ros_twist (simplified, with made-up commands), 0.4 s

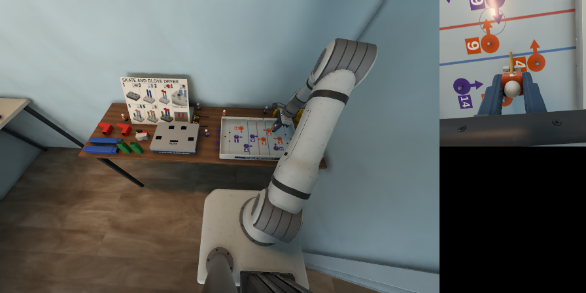R 578 -155 895, 1 22 -97, 100 -4 0, 23. Base. Head 3 58. Camera -7 153 1584, 53 2 -85, 5 -100 0

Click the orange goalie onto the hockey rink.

twist: {linear: {x: -0.051, y: -0.095, z: -0.049}, angular: {x: -0.01, y: -0.01, z: 0.07}}
gripper: {position: 0.000}
cmd_vel: {linear: {x: 0.000, y: 0.000}, angular: {z: 0.000}}
head: {pan: 0.00, tilt: 0.00}
